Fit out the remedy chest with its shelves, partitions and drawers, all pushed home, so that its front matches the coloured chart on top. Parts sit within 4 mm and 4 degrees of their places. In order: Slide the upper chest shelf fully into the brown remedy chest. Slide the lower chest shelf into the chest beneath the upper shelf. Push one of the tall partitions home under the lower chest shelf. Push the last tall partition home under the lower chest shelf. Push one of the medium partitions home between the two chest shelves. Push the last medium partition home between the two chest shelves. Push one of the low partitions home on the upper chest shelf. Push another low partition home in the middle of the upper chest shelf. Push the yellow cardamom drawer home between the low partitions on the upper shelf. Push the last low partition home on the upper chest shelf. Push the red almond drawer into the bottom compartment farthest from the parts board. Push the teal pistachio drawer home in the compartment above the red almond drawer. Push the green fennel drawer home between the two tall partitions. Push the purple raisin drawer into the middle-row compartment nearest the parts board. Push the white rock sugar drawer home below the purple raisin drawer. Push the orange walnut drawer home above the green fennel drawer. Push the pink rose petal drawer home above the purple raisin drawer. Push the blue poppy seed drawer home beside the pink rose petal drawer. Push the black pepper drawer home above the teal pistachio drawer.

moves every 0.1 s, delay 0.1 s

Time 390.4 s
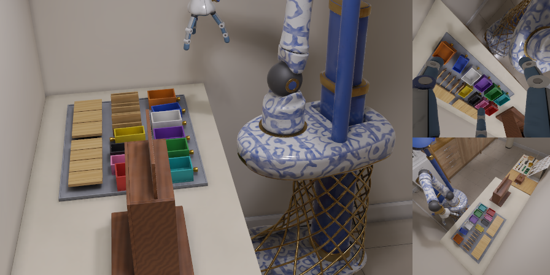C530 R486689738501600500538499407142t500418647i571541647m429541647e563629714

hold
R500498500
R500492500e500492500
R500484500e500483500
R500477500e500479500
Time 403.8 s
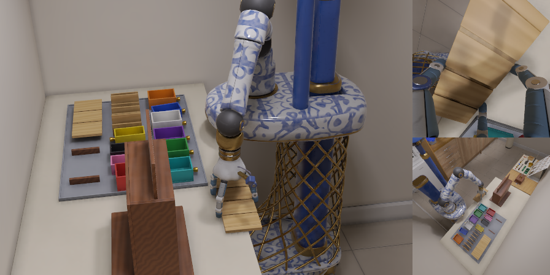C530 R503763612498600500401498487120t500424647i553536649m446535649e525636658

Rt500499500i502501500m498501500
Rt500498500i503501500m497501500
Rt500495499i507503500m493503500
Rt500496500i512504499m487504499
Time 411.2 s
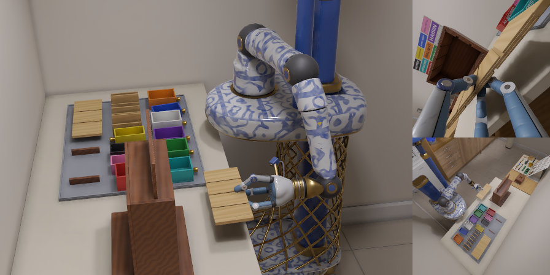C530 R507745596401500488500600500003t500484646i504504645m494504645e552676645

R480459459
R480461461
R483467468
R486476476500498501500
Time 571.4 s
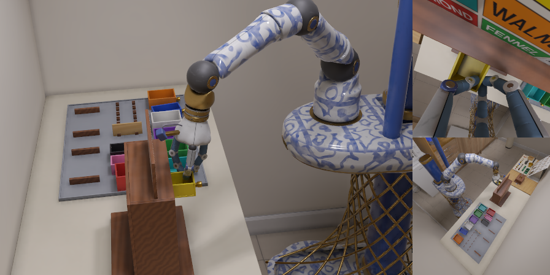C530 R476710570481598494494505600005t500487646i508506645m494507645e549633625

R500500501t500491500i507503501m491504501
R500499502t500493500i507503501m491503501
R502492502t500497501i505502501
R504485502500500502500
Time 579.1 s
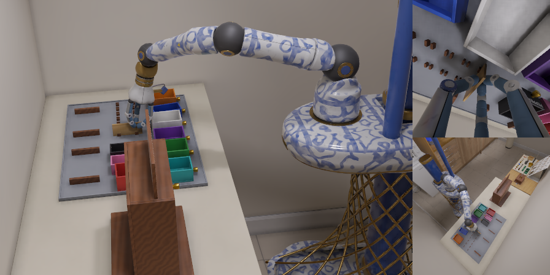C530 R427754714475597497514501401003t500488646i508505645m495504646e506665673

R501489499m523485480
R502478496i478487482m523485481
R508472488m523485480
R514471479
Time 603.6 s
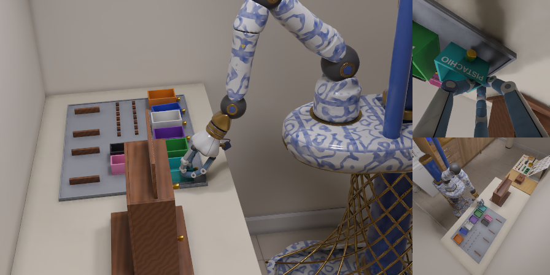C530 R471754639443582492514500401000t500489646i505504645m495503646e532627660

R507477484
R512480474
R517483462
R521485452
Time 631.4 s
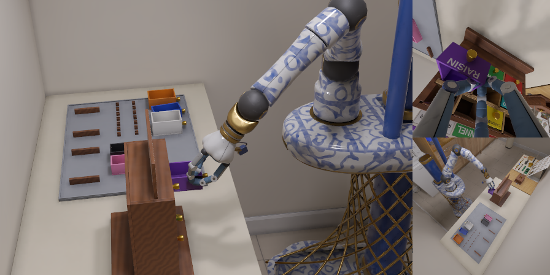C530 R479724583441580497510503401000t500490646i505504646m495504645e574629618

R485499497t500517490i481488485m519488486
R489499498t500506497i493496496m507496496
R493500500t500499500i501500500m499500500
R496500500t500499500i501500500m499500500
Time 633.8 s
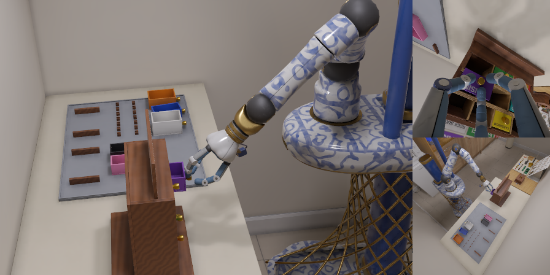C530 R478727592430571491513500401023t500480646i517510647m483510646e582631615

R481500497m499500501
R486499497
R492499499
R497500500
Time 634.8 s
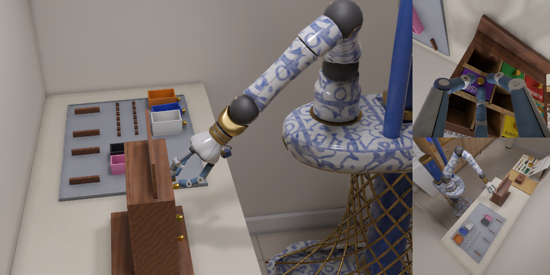C530 R469727591430571491513500401023t500480646i517510647m483510646e574632615

R515501517500500499500
R507503527
R496505536500500498500
R487506543
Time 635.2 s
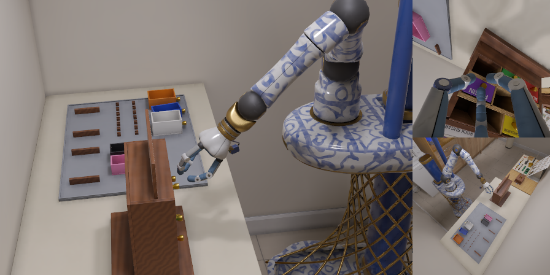C530 R475728601431572491513500401024t500480646i517510647m483510646e575628619

R482506550501500498500
R482507555501500497500
R483508557500500497500
R484507558500500497500
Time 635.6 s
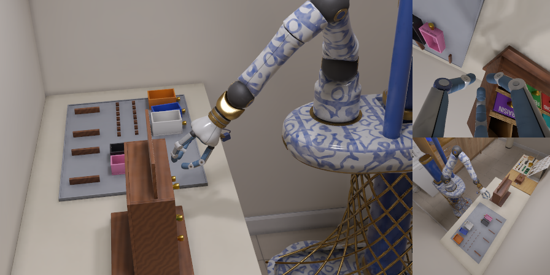C530 R468732623434574491513500401024t500480646i517510647m483510646e561623630

R486507559501500497500
R487507559501500497500
R489508560500500497500
R491507560500500497500
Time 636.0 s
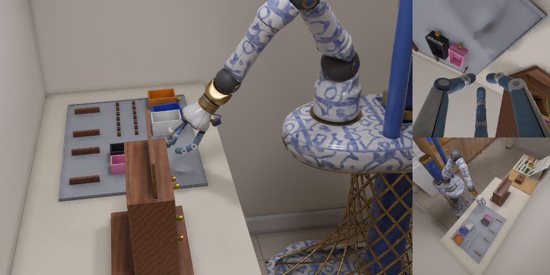C530 R463735650437577492513500401024t500480646i517510647m483510646e547621645

R492507560501500497500
R494507560501500498500
R495508561500500498500e478506531
R497508561500500497500e480507530
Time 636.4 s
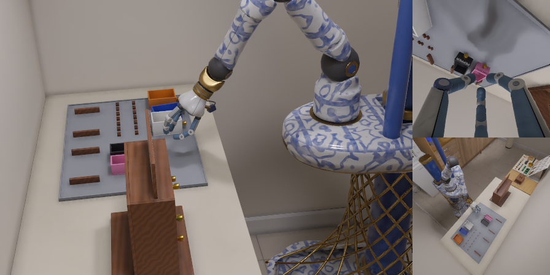C530 R460738676439579492514500401024t500480646i517510647m483510646e537622661

R499507560501500497500
R500507558501500498500
R500506550500500498500
R500505539500500498500
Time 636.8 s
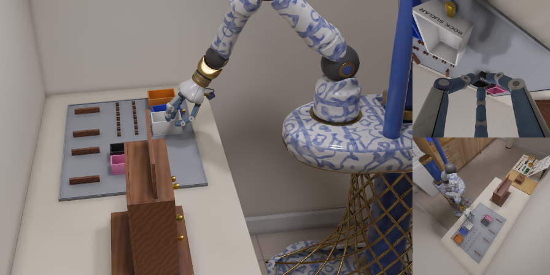C530 R461742702443581492514500401024t500480646i517510647m483510646e530626674

R501507524
R501508513
R499505505
hold
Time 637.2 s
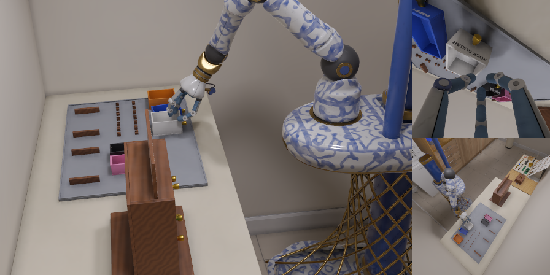C530 R461745712444582492514500401024t500480646i517510647m483510646e527629678

hold
hold
R500505500
R500510500501500500500
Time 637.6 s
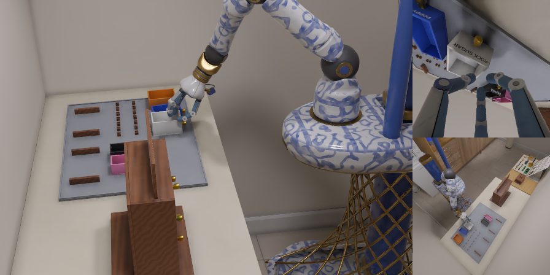C530 R461746712444582492514500401024t500480646i517510647m483510646e526630678

R499512500
R500512500t500502500i498499500m502499500
R500510500t500505500i496498500m504498500
R500508500
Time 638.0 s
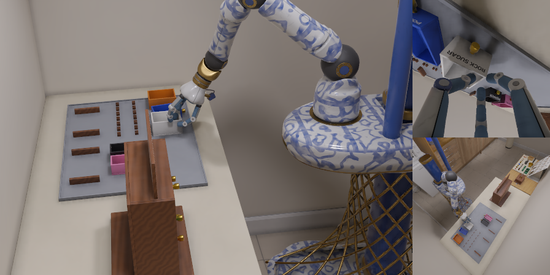C530 R461751712444582493514501401022t500481646i516509647m483509646e523633678

R500505500t500505500i496498500m504498500
R500503500t500505500i496497500m504498500
Ri496497500m504498500
Rt500505500i495497500m504498500
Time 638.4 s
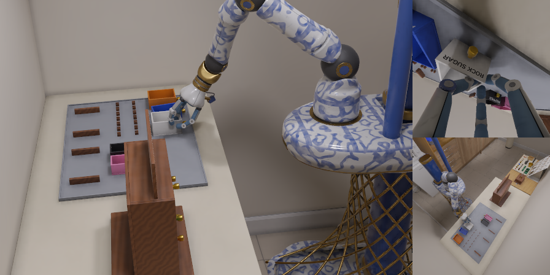C530 R461753712444582493514501401010t500487647i511506647m489507647e522635678

Rt500501500i495497500m504497500
Rt500499500i495497500m504497500
Ri494496499m500500499
Rt500511495i490494493m509494494
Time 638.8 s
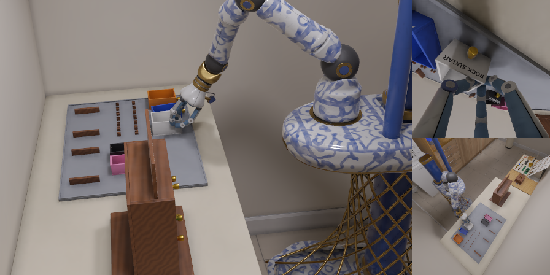C530 R461753712444582493514501401005t500486647i507504648m492505647e522635678

Rt500519490i481488484m519489485
Rt500525485i475485477m526485479
R500498499t500522487i476484479
R501489497i477485480m524486481
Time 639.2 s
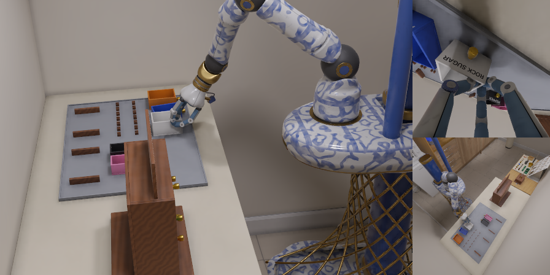C530 R461753712444582493514501401000t500490646i504504645m494504645e522634678

R502481494
R504481484m523486481e515484489
R507485472e516484483
R510490459e518484478
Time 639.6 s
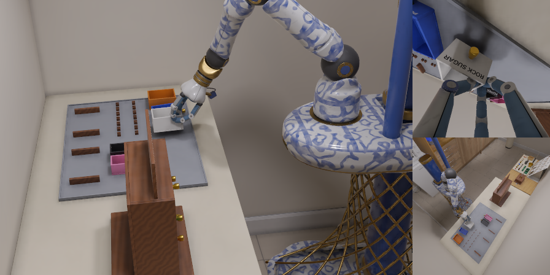C530 R463745705444582493514501401000t500490646i504504646m494504645e528627673

R514494449e520486473
R515496442e522488470
R516496438e524489468
R517496437t500521487e525491467
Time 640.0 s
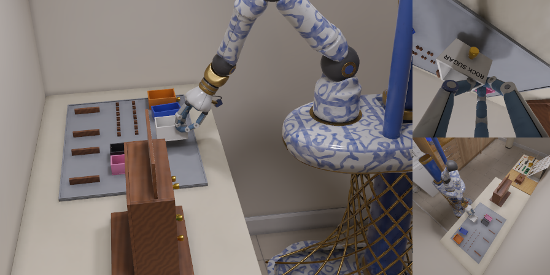C530 R468743679444582493514500401000t500490646i504504646m494504645e538622660

R517495438e527493466
R516495438
R516496437
R516496438
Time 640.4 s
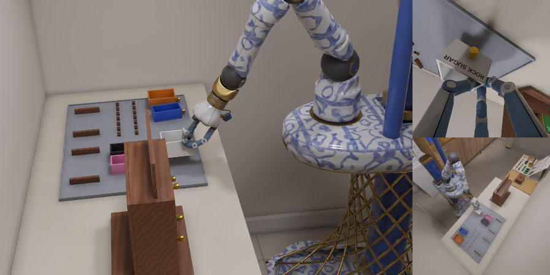C530 R475741651444582493513500401000t500490646i504504645m494504645e550620644

R516496437500500500500
R517496437
R517496438
R516495438499500500500
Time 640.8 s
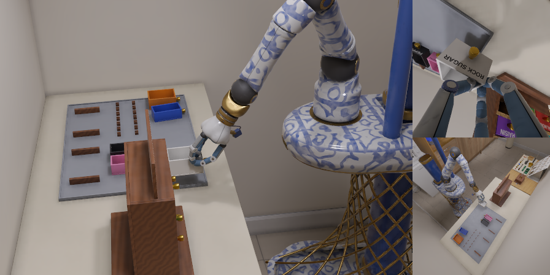C530 R481740623444583493513500401000t500490646i504504645m494504645e563621631

R516495437
R516496438
R516496441500500500500
R513496451
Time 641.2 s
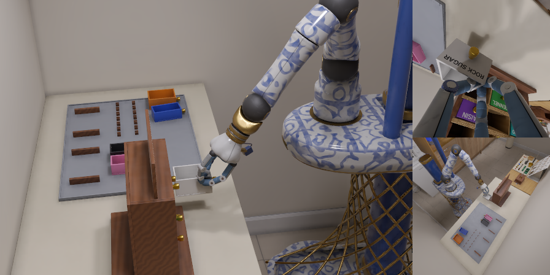C530 R487738596444583493513500401000t500490646i504504645m494504645e574626620

R508497463
R498498475
R491499485
R492499494
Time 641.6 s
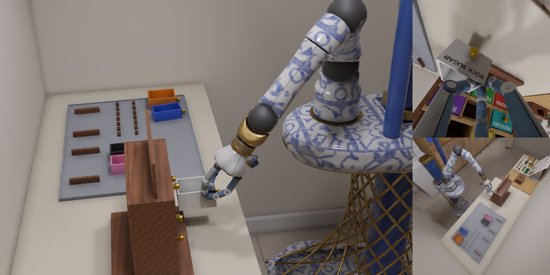C530 R487737583444583493513500401000t500490646i504504645m494504645e575630616

R497500499
hold
hold
R497501501502501501500
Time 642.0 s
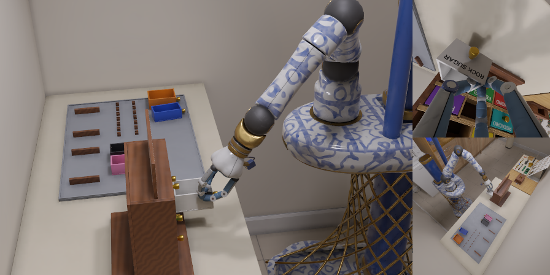C530 R486737583444583493513500401000t500490646i504504645m494504645e574630616

R495502501504501502500
R497501500504500502500
R499500500
hold
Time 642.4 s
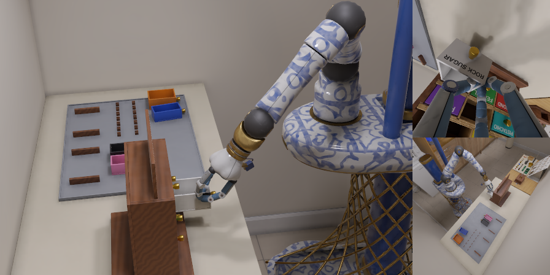C530 R485738583442582497512505401000t500490646i504504645m494504645e575633614

hold
hold
R498499501
R496499501
R495499500
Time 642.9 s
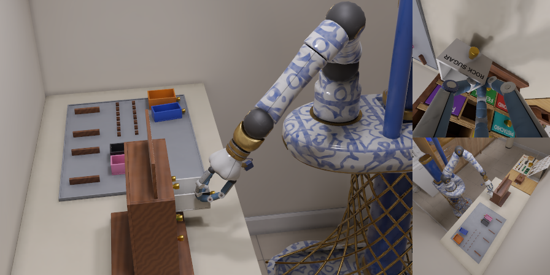C530 R484737584442582497512505401000t500490646i504504645m494504645e575633614

R494499499
R494500499
R494500499
R496499500
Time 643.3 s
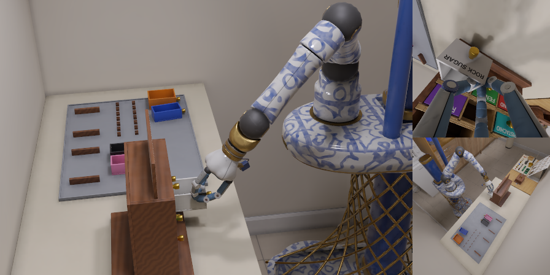C530 R482738583442582497512505401000t500490646i504504645m494504645e572633614

hold
hold
R499500500
R493500499
R486499497
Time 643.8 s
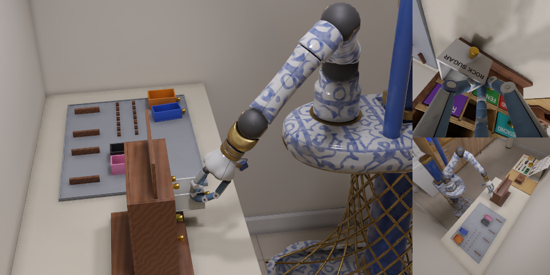C530 R481738583442582497512505401000t500490646i504504646m494504645e571634614

R483499496500501501500
R483500498t500516491i482488486m518489487
R488500499t500506497i493496496m507496496
R493499499t500499500i501500500m499500500
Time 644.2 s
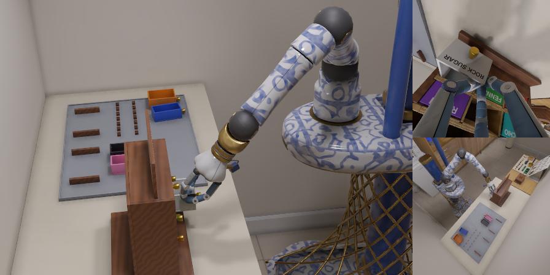C530 R473737582442581498511505401000t500490646i505504646m494504645e566636614

R496499499t500499500i501501500m499501500
R497500499t500498500i501501500m499501500
Rt500498499i502501499m498501499
Rt500495500i506503500m495502500
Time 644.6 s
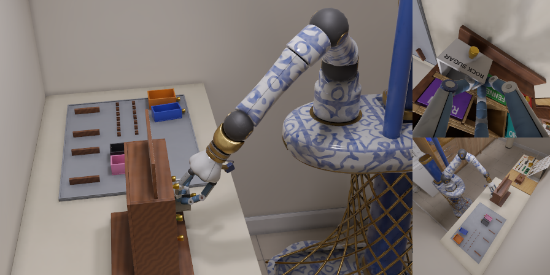C530 R472737582442581498511505401005t500487647i507506646m492506645e565637614

Rt500492500i509504500m493503501
R501498499t500494501i509503501m493503502
R505493499t500497500m495502501
R510487501499500500500
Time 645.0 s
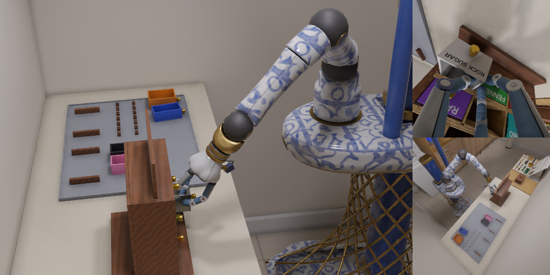C530 R472737581442581497511505401020t500480647i515509646m486509646e566636614

R515488506498500502500m498501500
R517493511498500504500
R520499516497500507500
R521505520496500509500
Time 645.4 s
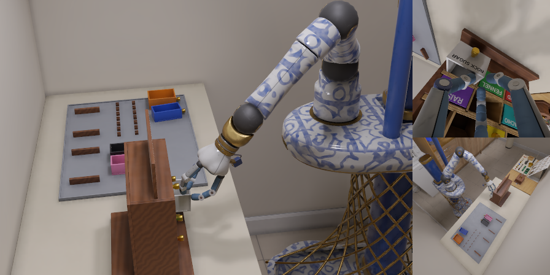C530 R479733585438578495511502401023t500480646i517510647m483510646e577632614

R517510518497500508500
R510514515498500505500
R503518511
R498518507500500501500
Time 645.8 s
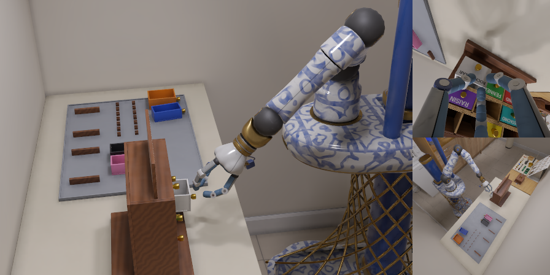C530 R485738592431571491512499401023t500480646i517510647m483510646e587638608

R491512503
R484505499
R478502498
R476501497
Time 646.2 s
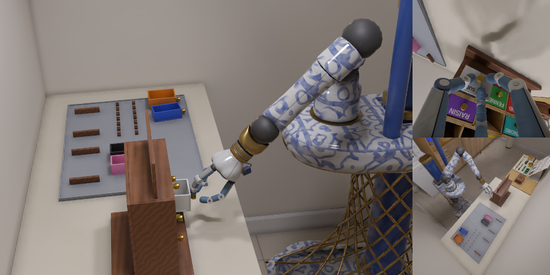C530 R480742593430571492511500401023t500480646i517510647m483510646e581642606

R478500496
R480499497
R485499498
R491500499
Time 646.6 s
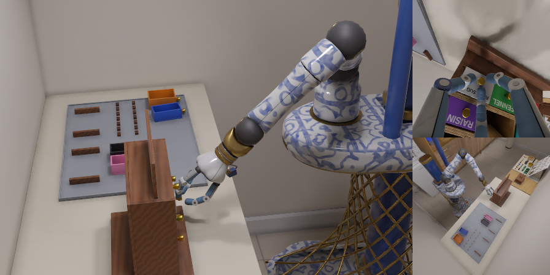C530 R470742592430571492511500401023t500480646i517510647m483510646e572643607

hold
R499499500
Rm499500501
hold
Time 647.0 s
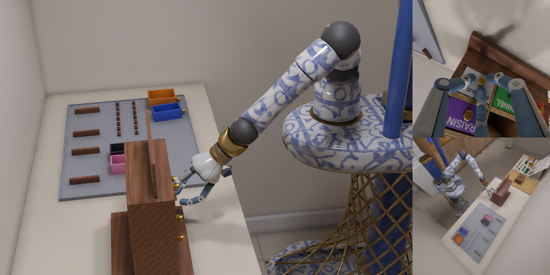C530 R469742591430571492512500401023t500480646i517510647m484510646e571643607

R501500500
R508500502m498501501
R514500506
R512500514500500498500
R506500524501500497500m500500499
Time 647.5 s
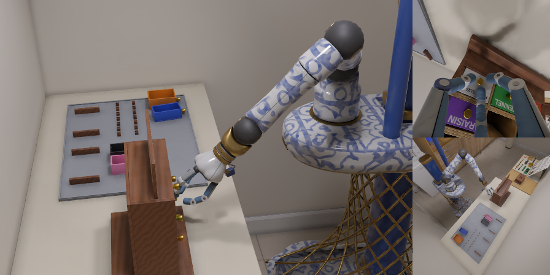C530 R473742593430571491512500401024t500480646i517510647m482510647e574641608

R501500540501500495500
R500500552501500493500
R498500560501500492500
R498501563502500491500
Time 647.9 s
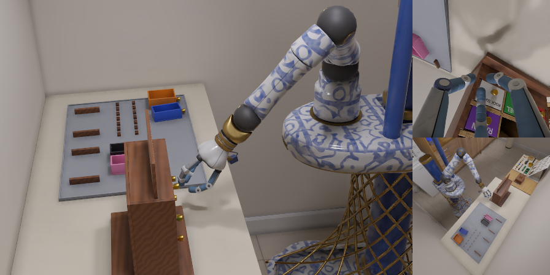C530 R474743612437577492512500401023t500480646i517510647m483510646e564630619

R497501564502500492500
R496500564501500493500
R496500564501500493500
R495500564501500493500
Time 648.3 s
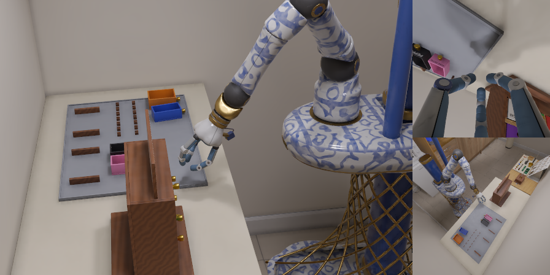C530 R474743640446584493512500401023t500480646i517510647m483510646e550622640

R493501565501500494500
R492501565501500495500
R492501565500500496500e482497552
R491501565500500497500
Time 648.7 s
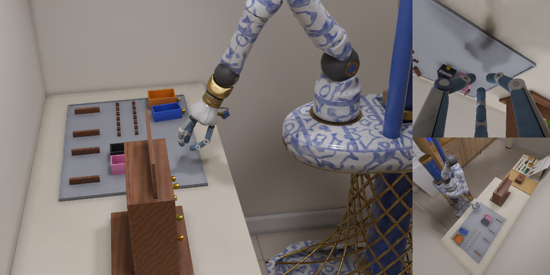C530 R472744669452588494512500401023t500480646i517510647m483510646e541619664

R490501564501500497500
R489502565
R489502565500500499500
R488501564
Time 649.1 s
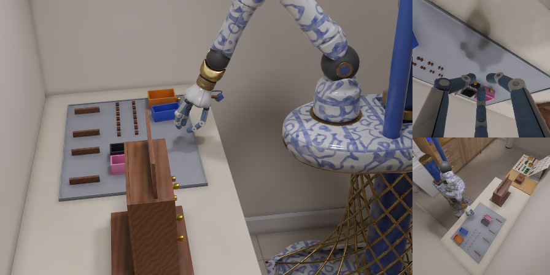C530 R468744698455589494512500401023t500480646i517510647m483510646e535622680

R487501563
R485501563
R484501563501500501500
R484501563501500503500
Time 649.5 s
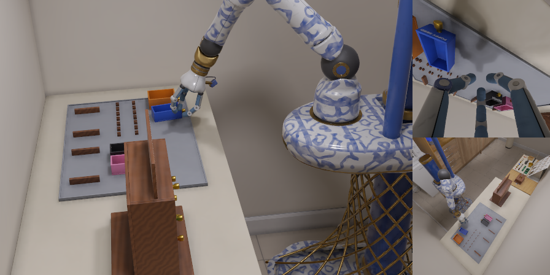C530 R464745722456589494513499401024t500480646i517510647m483510646e529627688

R484501561500500503500
R484501558500500503500
R486501548500500503500
R490501536500500503500
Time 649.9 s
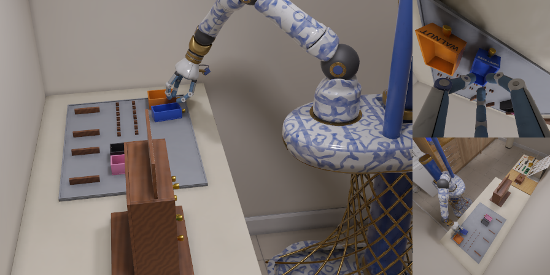C530 R457746752453588494513500401024t500480646i517510647m483510646e523641705

R494503521
R497506509
R498504502
hold
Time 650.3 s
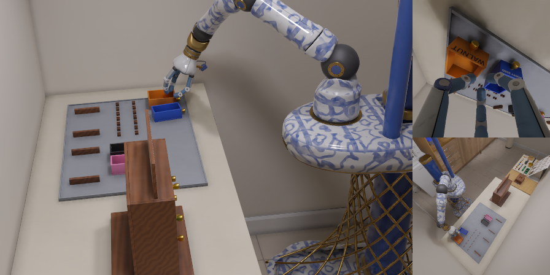C530 R455748761452587493514500401024t500480646i517510647m483510646e522646709

hold
R498505500
R497510500500500501500
R497512501
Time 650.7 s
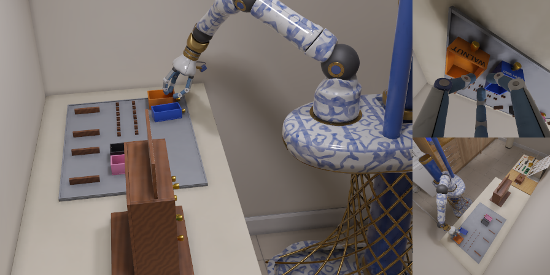C530 R455749761451587494514500401024t500480646i517510647m483510646e521647710

R499511501t500503500i497499500m501499501
R500510500t500505500i495498500m503498501
R500508499i495497500m504498500
R499505500t500505500i495497500m505497500
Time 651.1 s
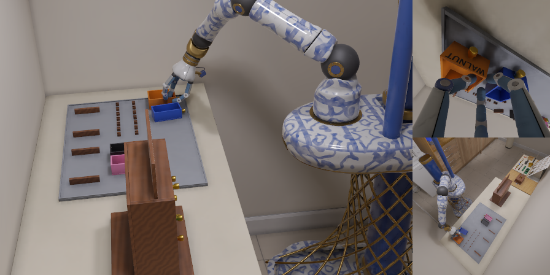C530 R454754761451587493514500401018t500483647i514509647m484509647e520650711

R500503500t500505500i495497500m505497500
Rt500505500i495497500m505498500
Rt500505500i495497500m505497500
Rt500499500i499499500m505497500
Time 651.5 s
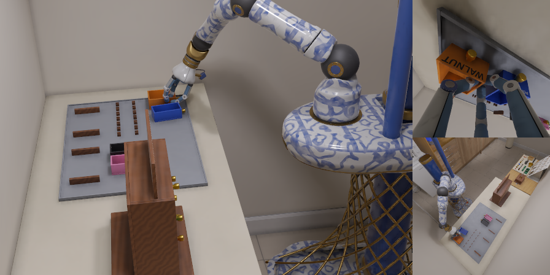C530 R454755761451587494513500401008t500488647i509506647m489506647e520650711

Ri500499499m505497499
Rt500499499m506496499
Rt500511495i488492493m510493493
Rt500520490i478487485m519488485
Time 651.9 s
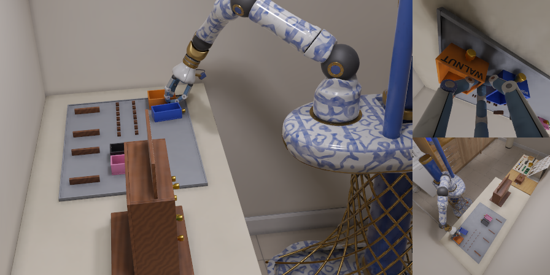C530 R454755761451587494513500401005t500486647i509505647m493505647e520650711

Rt500525486i472484478m525485478
R500498500m525485478
R500488499m524485479
R501477497
